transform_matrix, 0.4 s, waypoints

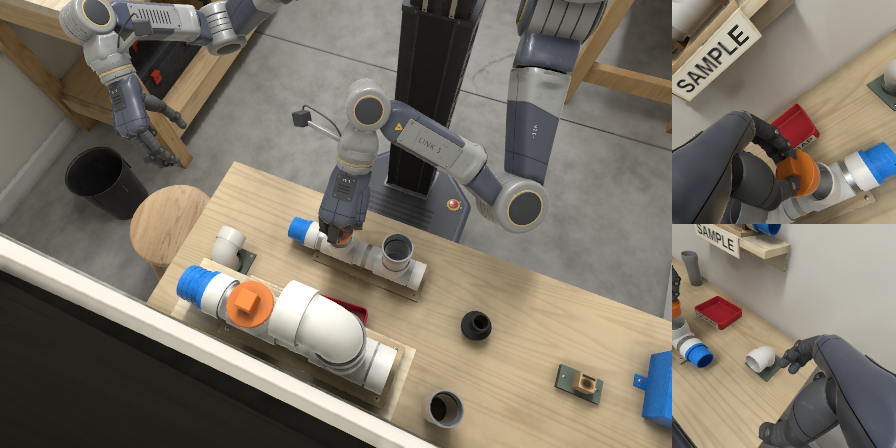R 422 -359 231, -14 40 -91, 94 34 0, 68, tips 15 5 124, 24 88 125, 6 88 125, -10 40 66, -22 39 59. L 438 -14 172, 1 0 -100, -100 -6 -1, 17, tips 15 -30 124, 24 -61 126, 6 -62 125, -10 -42 56, -22 -42 51. Base. Camera 711 156 884, -35 -22 -91, -41 91 -6
right matrix: -0.313 0.939 -0.142 0.422 0.850 0.344 0.398 -0.359 0.423 0.004 -0.906 0.231; gripper: 0.068; thumb: 0.015 0.005 0.124; index: 0.024 0.088 0.125; middle: 0.006 0.088 0.125; ring: -0.010 0.040 0.066; little: -0.022 0.039 0.059
left matrix: 0.060 -0.998 0.012 0.438 -0.998 -0.060 -0.005 -0.014 0.005 -0.012 -1.000 0.172; gripper: 0.017; thumb: 0.015 -0.030 0.124; index: 0.024 -0.061 0.126; middle: 0.006 -0.062 0.125; ring: -0.010 -0.042 0.056; little: -0.022 -0.042 0.051
base: 0.000 0.000 0.000

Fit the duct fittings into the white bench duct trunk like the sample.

right matrix: -0.313 0.939 -0.142 0.423 0.851 0.344 0.398 -0.358 0.422 0.003 -0.907 0.231; gripper: 0.069; thumb: 0.014 0.005 0.124; middle: 0.006 0.089 0.125; little: -0.021 0.039 0.059
left matrix: 0.059 -0.998 0.011 0.436 -0.998 -0.059 -0.009 -0.016 0.009 -0.010 -1.000 0.150; gripper: 0.002; thumb: 0.018 -0.051 0.117; index: 0.022 -0.049 0.122; middle: 0.006 -0.052 0.121; little: -0.021 -0.040 0.053
